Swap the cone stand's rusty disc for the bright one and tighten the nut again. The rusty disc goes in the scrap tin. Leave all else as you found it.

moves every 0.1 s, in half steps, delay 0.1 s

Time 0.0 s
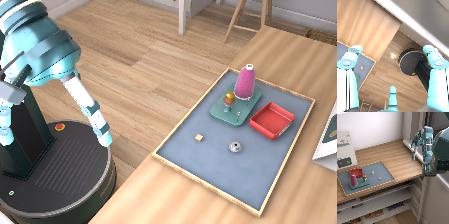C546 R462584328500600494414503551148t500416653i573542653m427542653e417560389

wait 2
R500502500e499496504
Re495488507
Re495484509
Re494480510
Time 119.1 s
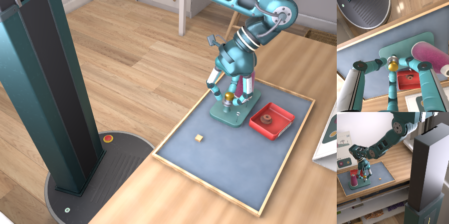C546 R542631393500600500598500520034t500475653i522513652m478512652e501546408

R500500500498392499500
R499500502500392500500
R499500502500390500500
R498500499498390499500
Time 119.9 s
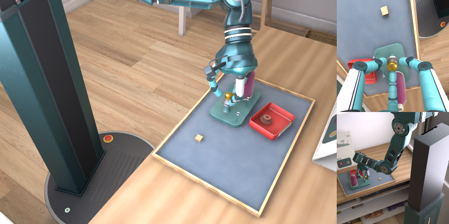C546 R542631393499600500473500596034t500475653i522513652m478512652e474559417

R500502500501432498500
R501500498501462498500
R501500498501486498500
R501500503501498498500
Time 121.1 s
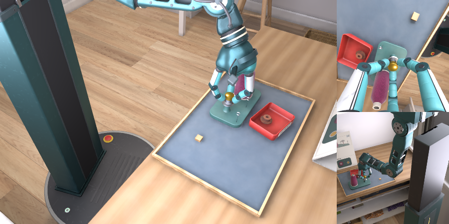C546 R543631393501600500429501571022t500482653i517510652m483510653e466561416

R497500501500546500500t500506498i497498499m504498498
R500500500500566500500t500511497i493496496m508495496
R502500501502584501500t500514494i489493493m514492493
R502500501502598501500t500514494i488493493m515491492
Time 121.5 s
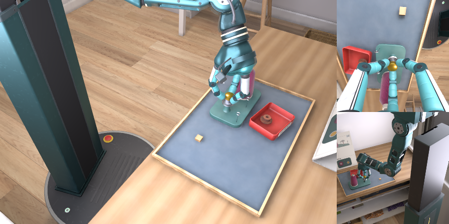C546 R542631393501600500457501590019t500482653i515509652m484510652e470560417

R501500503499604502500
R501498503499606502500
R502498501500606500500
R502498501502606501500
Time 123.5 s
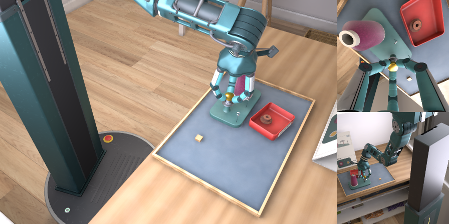C546 R543632393499600500466499406017t500484653i515509652m485509652e480556405

R496500499499590497500m513491493
R498498499500570496500m511492494
R501498496500540496500m510493494
Rt500512494m509493495
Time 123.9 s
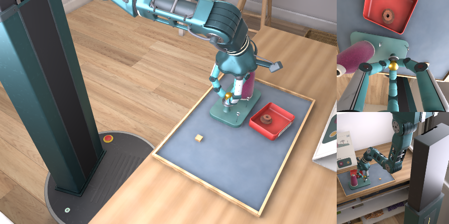C546 R542632394499600501416500446017t500484653i517510653m487508651e469560410

hold
R500498496498502499500
hold
hold
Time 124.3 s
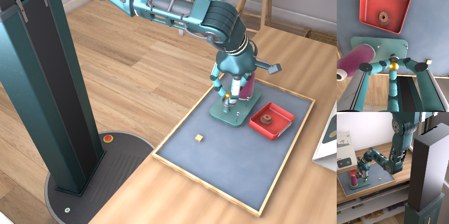C546 R542632394500600501413500451017t500484653i517510653m487508652e468560411

R500498496498512499500i485490492
R500498496498522499500
R500498496499524497500
R500498496499518497500i485490492
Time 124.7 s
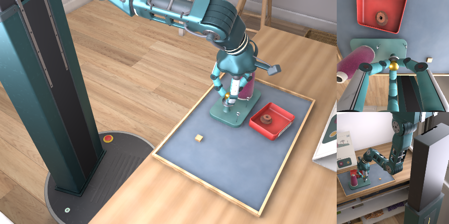C546 R542632394499600501409500458017t500485653i517510653m487508652e467561412

R498498495498510499500i485490492
Ri485490492
Ri485490492
Ri485489491
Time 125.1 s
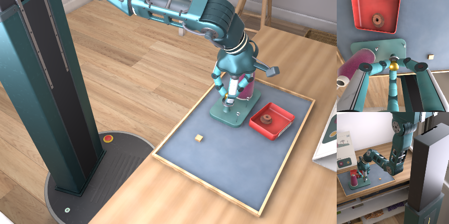C546 R543632394500600500406500465017t500485653i517510653m486508652e466561412

Ri485489491m510495495
Ri485489491m510495495
Ri485489491m510495495
Rt501511495i485489491m510495495
Rt500508496i488492493m508496496
Rt500503499i496497498m503499499
R498496495t500499500i501500500m499500500
Rt500499500m499501500
Rt500499500i501501500m498501500
R500496494t500499499i502501500m498501500
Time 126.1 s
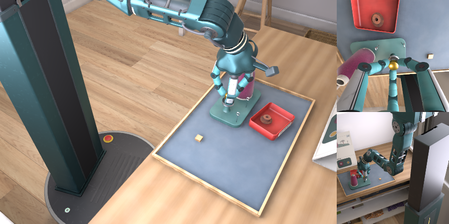C546 R542631394500600500406500465022t500482654i519511653m485509652e466561412

R501490496500502500500t500494499i504503500m495503500
R501478498t500488498i509505500m491505500
R500466500499500497500t500484499i512507500m487508500
R497458501497496490500t500484500i514508500m484509501
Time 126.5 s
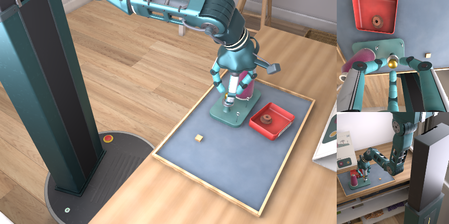C546 R542628393500600500406500466038t500472652i525514653m478513652e466561412

R496456500496492481500m489507500
R493454502497488473500i504502499
R491452501496486471500t500499500
R489452500495486468500
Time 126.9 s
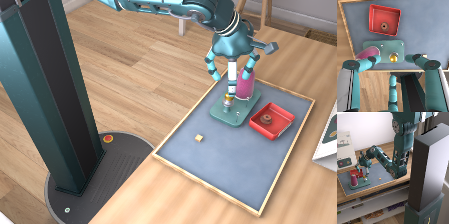C546 R542618393516599498410514459065t500459652i536521652m465520652e459562415

R487452499493486467500
R485454501493486467500
R485456501495486468500
R483458500495486468500
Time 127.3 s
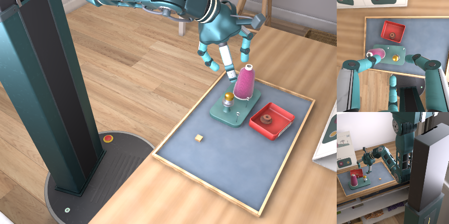C546 R539607393540592497420533449065t500459652i535520652m465520652e448562421

R483458500494486470500
R483462500494486472500
R486466499496488473500
R489472500497492480500
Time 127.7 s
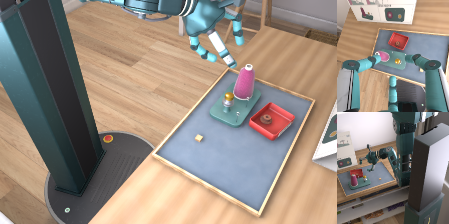C546 R536598393560580498435547440065t500459652i535520652m465520652e442561427

R492480499497494486500
R496490499
hold
R500500500500500500500
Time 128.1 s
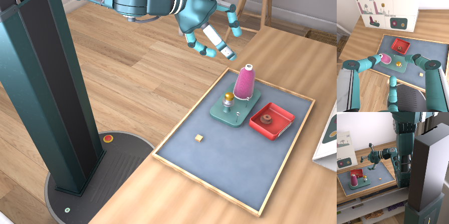C546 R535594393567574499442551437065t500459652i535520652m465520652e441561430

hold
hold
hold
hold
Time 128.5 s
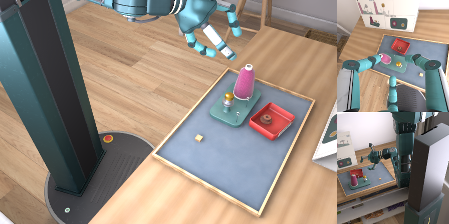C546 R535594393567574499442552437065t500459652i535520652m465520652e441561430

hold
hold
hold
hold
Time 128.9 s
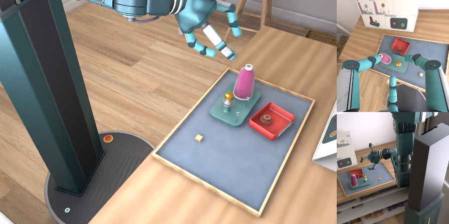C546 R535594393567574499442552437065t500459652i535520652m465520652e441561430

done
